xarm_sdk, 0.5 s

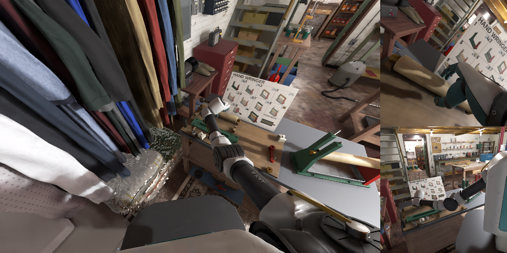R 692 -309 50, 15 -13 -98, 75 -63 20, 57, tips 15 11 124, 24 83 126, 7 83 125, -10 40 66, -21 39 60. Base. Head -8 48. Camera 89 -14 667, 63 -9 -77, -14 -99 0
arm.set_servo_cartesian([692.4, -308.9, 50.1, 168.4, -0.1, 49.9])
arm.set_gripper_position(506)
arm.move_thumb(15.1, 10.6, 124.3)
arm.move_index(23.9, 82.9, 125.6)
arm.move_middle(6.5, 82.6, 125.4)
arm.move_ring(-9.7, 40.1, 65.9)
arm.move_little(-21.3, 38.9, 59.5)
base.move(0.0, 0.0, 0.0)
head.move(-8.2, 48.2)

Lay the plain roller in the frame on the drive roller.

arm.set_servo_cartesian([693.3, -309.8, 44.1, 168.3, -0.2, 50.0])
arm.set_gripper_position(425)
arm.move_thumb(15.1, 15.6, 124.3)
arm.move_index(23.9, 77.9, 125.7)
arm.move_middle(6.5, 77.6, 125.4)
arm.move_ring(-9.7, 40.1, 66.0)
arm.move_little(-21.1, 38.9, 59.5)
